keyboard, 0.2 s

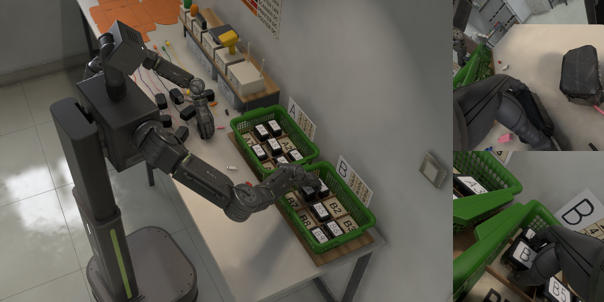R 331 1510 1214, 3 100 5, 88 -5 47, 44, tips 13 10 105, 17 66 105, 3 66 105, -11 65 102, -23 63 92. L -84 1546 1564, 0 100 1, -37 0 93, 81, tips 12 12 102, 18 -87 105, 3 -81 105, -10 -81 102, -23 -81 89. Base. Camera 2370, 1 73 68, 100 -1 0

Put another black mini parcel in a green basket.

R> z2 thumb 0 -1 0 index 0 2 0 middle 0 2 0 ring 0 2 0 little 0 2 0 L> d1 w1 x5 thumb -1 -9 3 index 0 9 2 middle 0 -8 0 ring 0 -4 0
